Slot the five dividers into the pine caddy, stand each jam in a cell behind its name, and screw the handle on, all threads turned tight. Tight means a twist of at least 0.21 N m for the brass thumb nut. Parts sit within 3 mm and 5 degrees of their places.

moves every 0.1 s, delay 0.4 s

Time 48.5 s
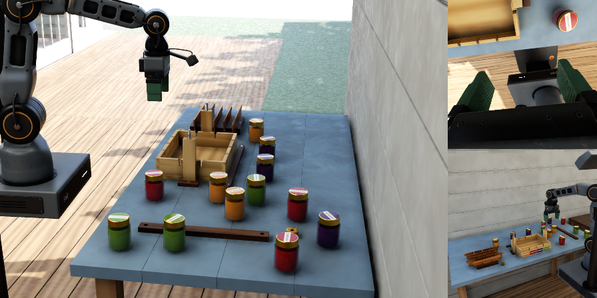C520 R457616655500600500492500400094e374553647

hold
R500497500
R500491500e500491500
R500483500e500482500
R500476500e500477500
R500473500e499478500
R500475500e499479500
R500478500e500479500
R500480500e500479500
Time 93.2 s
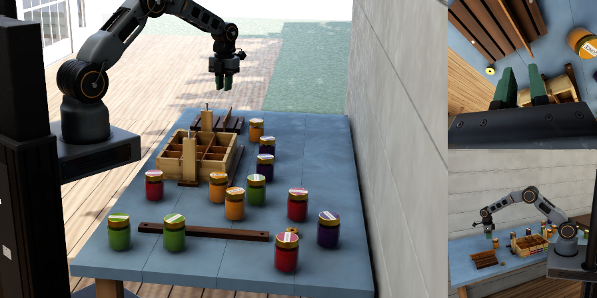C520 R504642770500600500592500460021e448565717

R501517501501494500500
hold
hold
R500500500
R500501500
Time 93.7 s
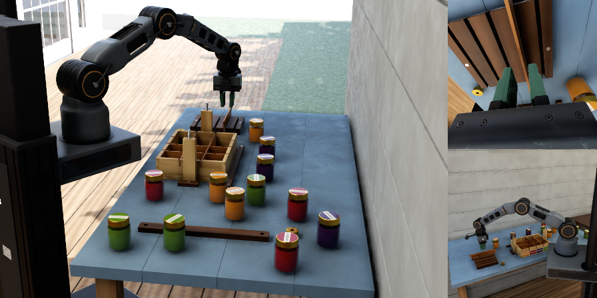C520 R506660780500600500599500485021e452578724

R500505500
R500509500
R501513500
R501516500
R500518500
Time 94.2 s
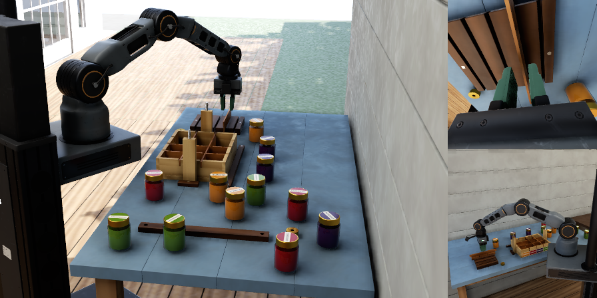C520 R506661780500600500599500486021e452578724

R500517500
R500511500
hold
hold
R500499500500500500480
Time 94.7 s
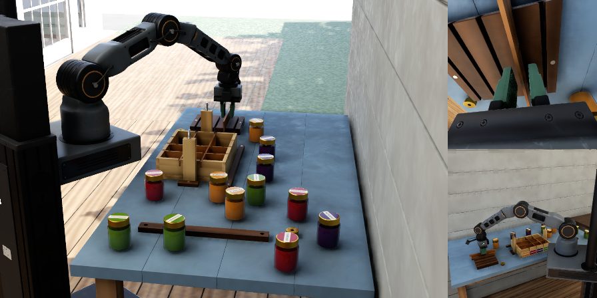C520 R506669780500600500599500486021e454583725

R500500500
hold
hold
hold
hold
hold
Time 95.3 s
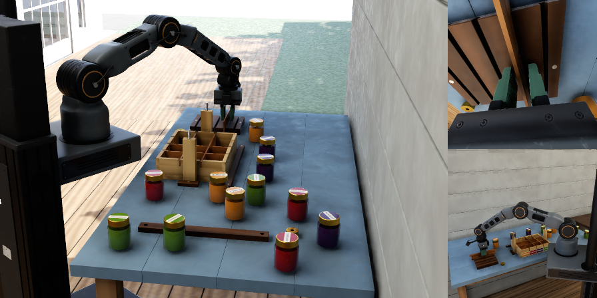C520 R506670780500600500599500486014e454583725

hold
R500489500
R500478500500501500500
R499466498500506500500
R498462494500512500500
R497458487499516500500
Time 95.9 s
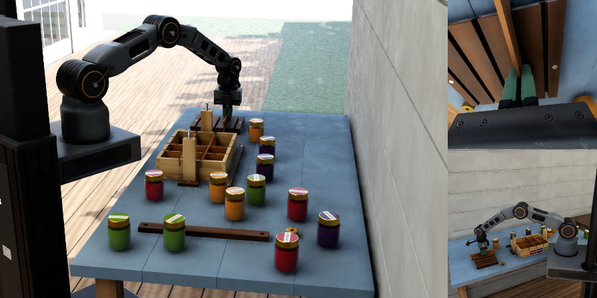C520 R506670780500600500599500486004e453583725

R496459480499518500500
R494462472500519500500
R492467466500519500500
R490471462500519501500
R489476460499519501500
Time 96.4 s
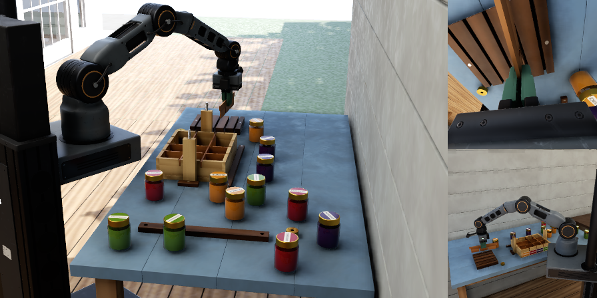C520 R505652776500600500595500468004e449569719

R489479458499519500500
R489482456500519500500
R489485455500519501500
R489487455500519501500
R489488455499520500500
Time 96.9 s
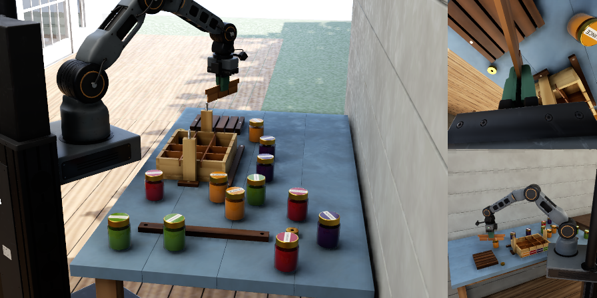C520 R500636757500600500579500438004e441551705

R489489454499520500500
R489493454499519500500
R488497453500519500500
R488505454500519500500
R489513456499519501500
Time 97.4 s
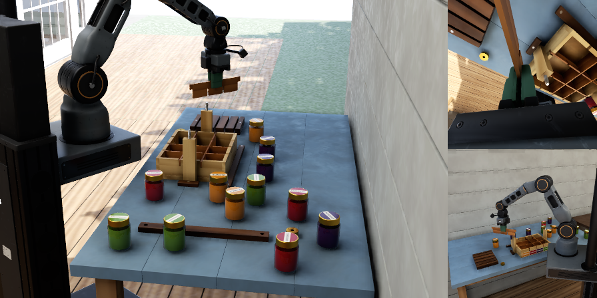C520 R494629734501600500553500415004e431540691

R491524462499519501500
R492532469499519500500
R494540478500519500500
R496542486500518500500
R498537492500515500500
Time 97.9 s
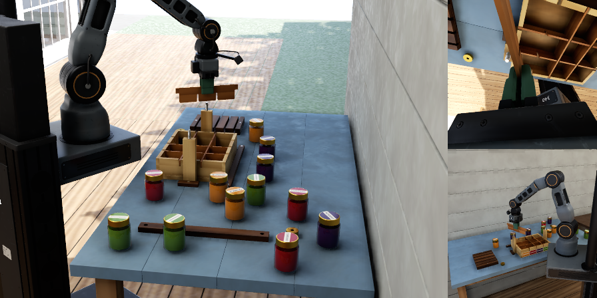C520 R488631711500600500521500402004e424536682

R499528496500512499500
R499516499
R500506500500502500500
hold
R500499500
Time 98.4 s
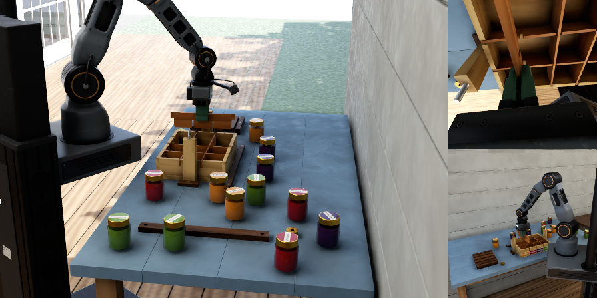C520 R486651702500600500490500401004e433539684

hold
R500502501
R501505501
R501509500
R500513500
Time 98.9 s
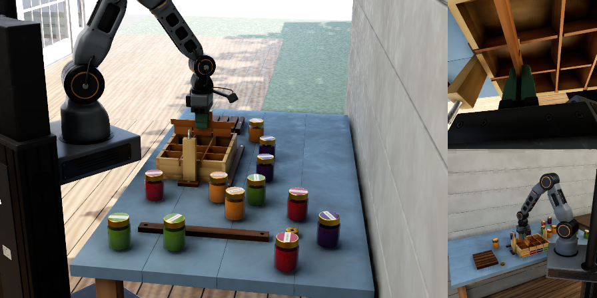C520 R486654702500600500486500401004e434540684

R500516500
R500518500
R500518500
R500518500
R500517500
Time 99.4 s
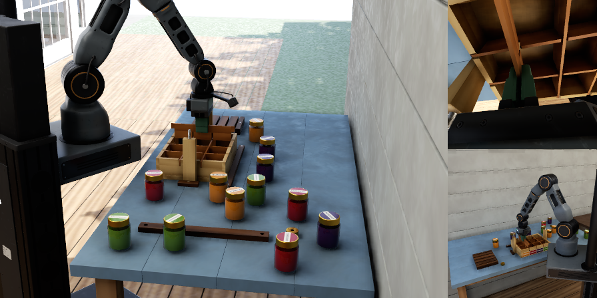C520 R486659702500600500486500401004e438542685

R500516500500500500517
R500510500
hold
hold
hold
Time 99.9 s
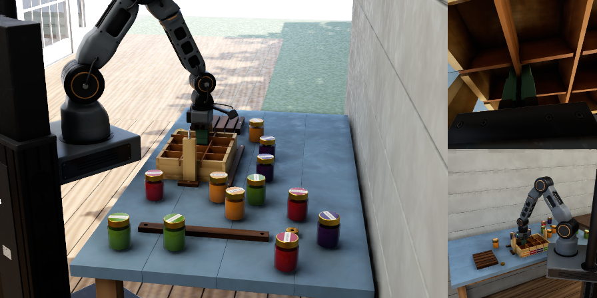C520 R486668702500600500486500401004e445546688

hold
hold
hold
R500492500
R499483500
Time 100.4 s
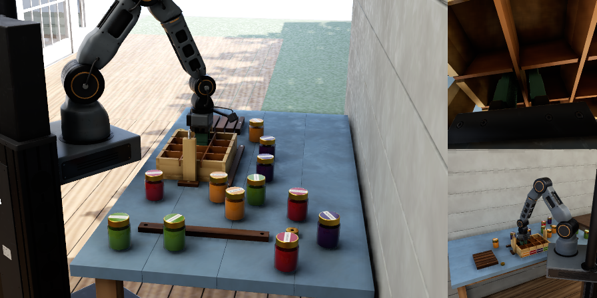C520 R486669702500600500486500401021e445547688

R498474500
R495470500500500500540
R485469502500500500540
R472472504500500500540
R463482505500500500540
R461492504500500501539
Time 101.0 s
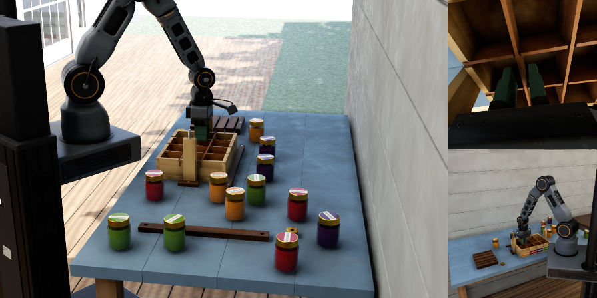C520 R485660702500600500486500401021e438542685

R467498503
R476499503
R487499502
hold
hold
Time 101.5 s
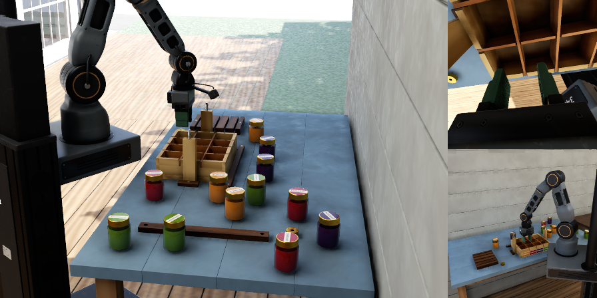C520 R468651704500600500486500401051e421535682

hold
R501489501500502500500
R504477502500504500500
R512466507500506500500
R523463514500508500500
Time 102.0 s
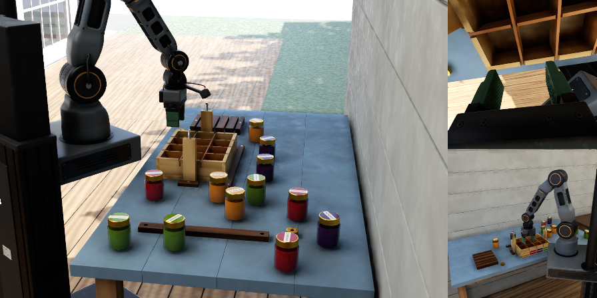C520 R465651705500600500486500401063e419534682

R535469521500509500500
R544479526500509500500
R549491529500509500500
R550500530500509500500
R549506529500509500500
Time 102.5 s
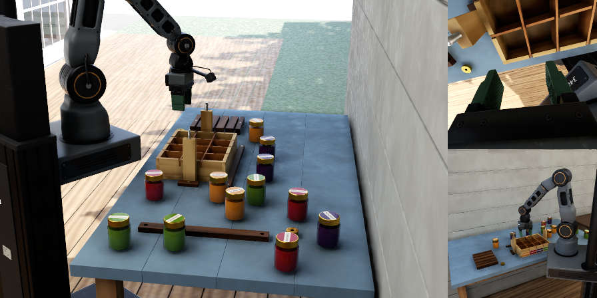C520 R474636710500600500475500403063e415533680

R549508530500509500500
R549511530500509499500
R549513529500509499500
R548516528500509499500
R547519528501509500500
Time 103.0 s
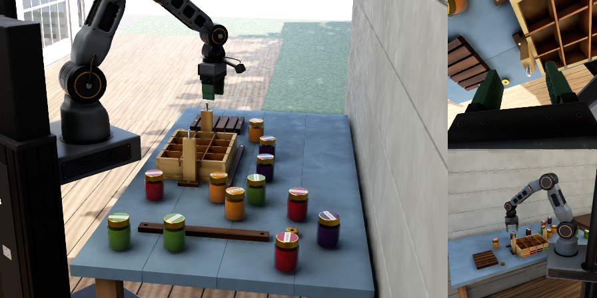C520 R499635725499600500459499409063e436542691

R543526526501509499500
R537531521500509499500
R524532514500507499500
R513528508501505499500
R504517503
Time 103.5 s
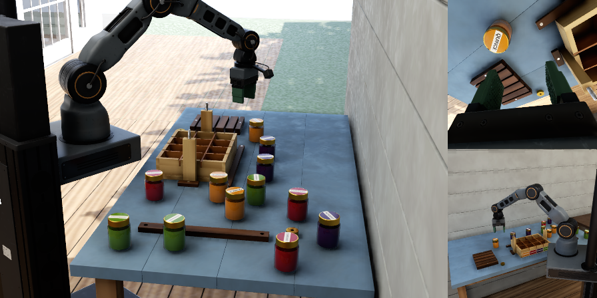C520 R523643739499600500445499417063e456561702

hold
R500500500500500500500
hold
hold
R500505499
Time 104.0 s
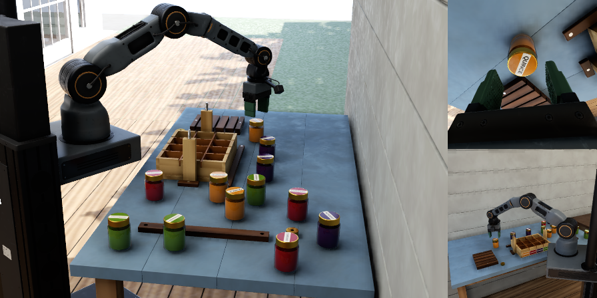C520 R530654743500600500439500421063e462572706

R501509499
R501512499
R500513500
R500514500
R500515500
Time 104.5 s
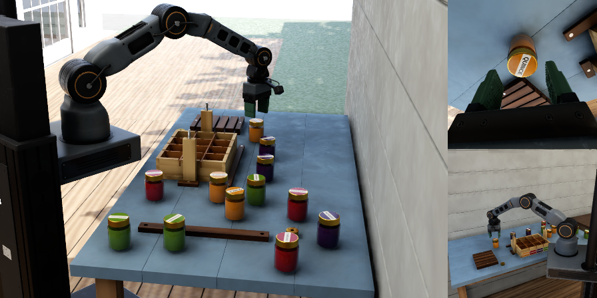C520 R530656743500600500439500421063e463573706

R500510500
hold
hold
R500500500500500500476
hold
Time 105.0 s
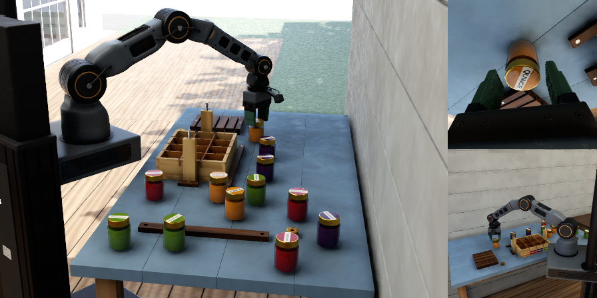C520 R531663743500600500439500421063e464576706

hold
hold
hold
hold
hold
R500499500500500500491
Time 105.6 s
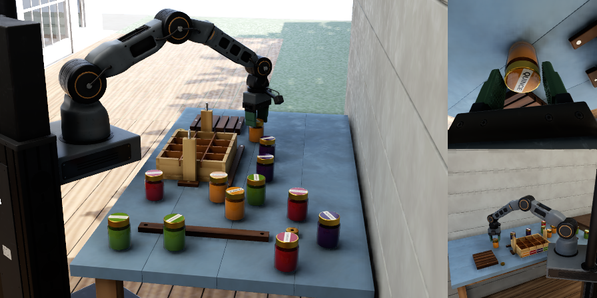C520 R531663743500600500439500421048e464576706

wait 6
R500489499
R498478498500501500500
R491469493500504500500
R484467488500508500500
R479468484500513500500
R477471482500516500500
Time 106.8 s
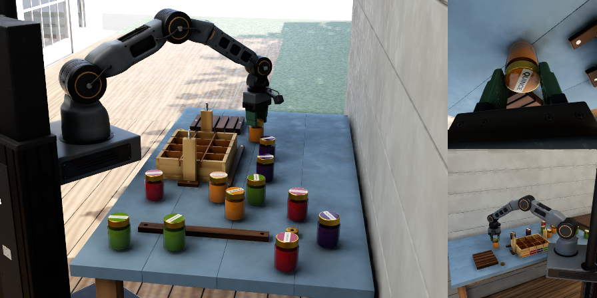C520 R531660743500600500438500421047e463574706

R476473481500518500500
R476474481500519500500
R476474481500519501500
R476474481499519501500
R476474482499519501500
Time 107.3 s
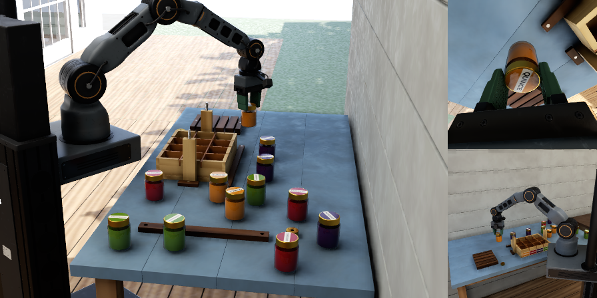C520 R521645736501600500424501435047e453557699

R475473481500519500500
R475474481500518500500
R476474481500518500500
R476474481500519501500
R476475481500519501500
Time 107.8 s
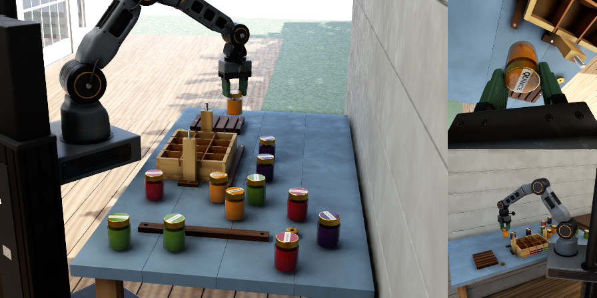C520 R508632726500600500407500464047e439544691

R474483480500519500500
R475496480499518500500
R479516484499513500500
R486534489500507501500
R492545494500503501500
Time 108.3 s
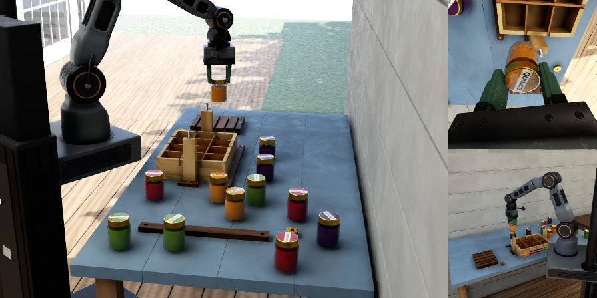C520 R496619716500600500400500497047e423536683

R495546496
R497539498
R499528499
R500514500
R500504500
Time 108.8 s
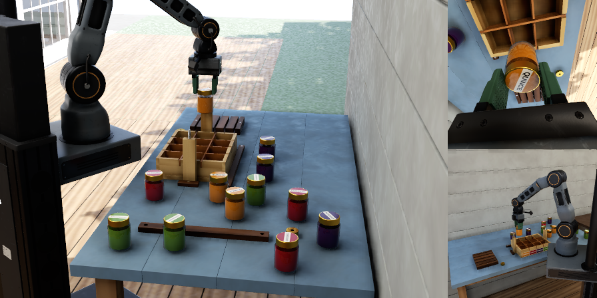C520 R487633710500600500401500514047e425536683

hold
hold
R501504501
R501509501500500499500
R500517501
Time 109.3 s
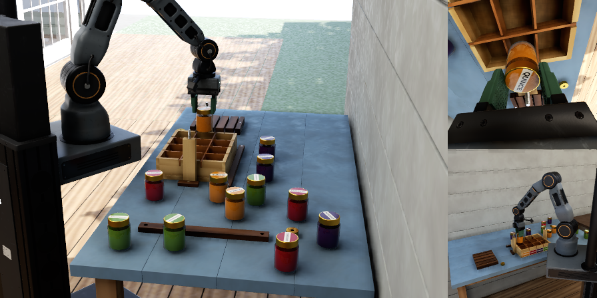C520 R487643710500600500401500514047e429538684

R499522500
R499526500
R500527500
R500522500
R500515500500500500511
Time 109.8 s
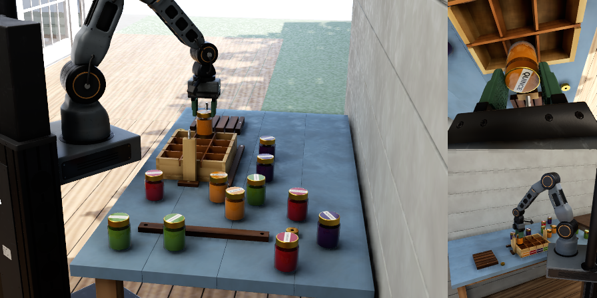C520 R487648710501600500401501514047e433540686

R500506500
R500502500
hold
hold
hold
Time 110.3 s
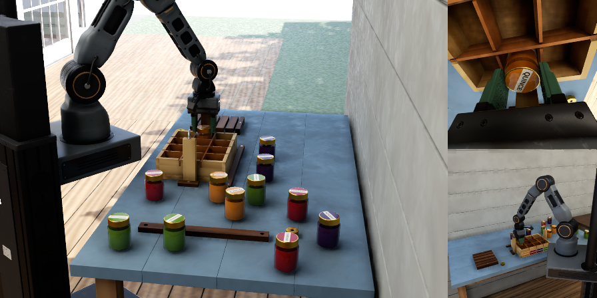C520 R487659710501600500401501514047e439543689

hold
hold
R500490500
R502481499500499500500
R514478496500494500500
R528481493500488500505
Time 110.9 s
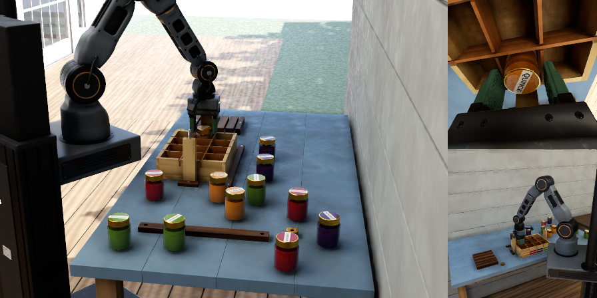C520 R487660710501600500401501514058e439544689

R539488491500484500500
R544494489500482500500
R546498489500482500500
R547500488500482500500
R547501488500482500500
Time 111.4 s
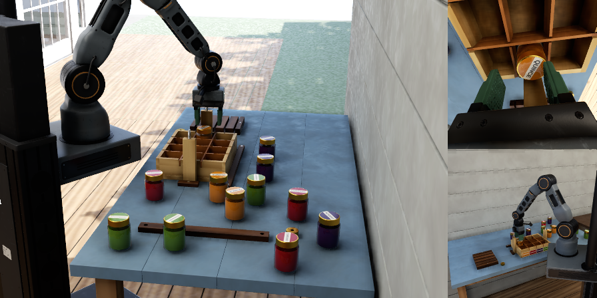C520 R495651708501600500400501502058e439543686

R547502488500482500500
R546504489500483499500
R543506489500484499500
R534509492499486499500
R523510494499489500500
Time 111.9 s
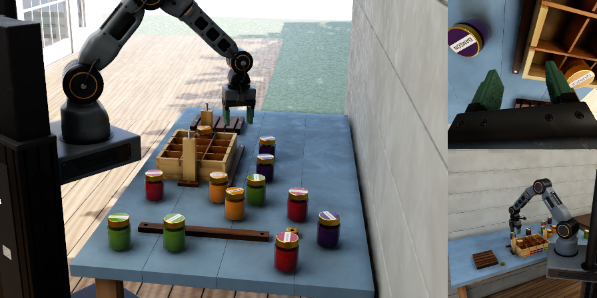C520 R519650702500600500405500470063e454553685

R511507498
hold
R500500500500500499500
hold
hold
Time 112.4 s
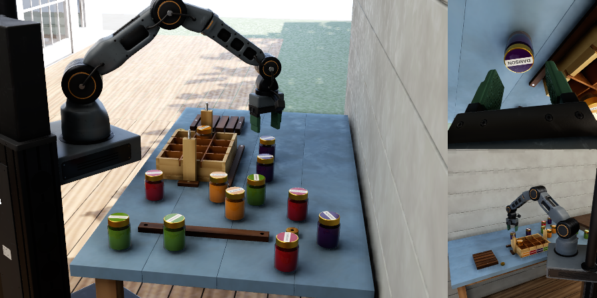C520 R536654697500600500415499447063e464564684

R500504500
R500508499501500500500
R500512499
R500514499
R500516500
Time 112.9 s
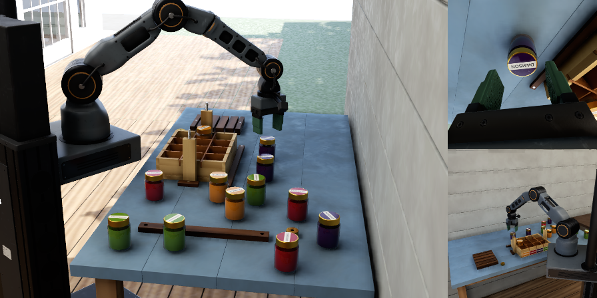C520 R537654697500600500415500447063e464564684

R500515500
R500510500
hold
hold
R500499500500500500476
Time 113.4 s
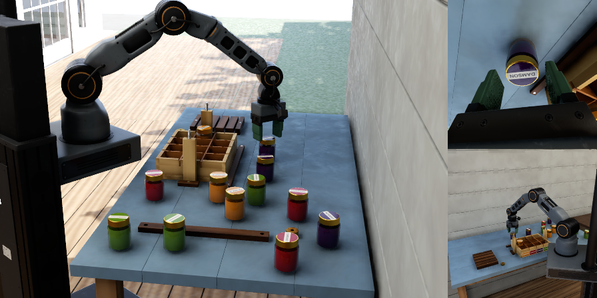C520 R537661697500600500415500447063e466567684

hold
hold
hold
hold
hold
hold
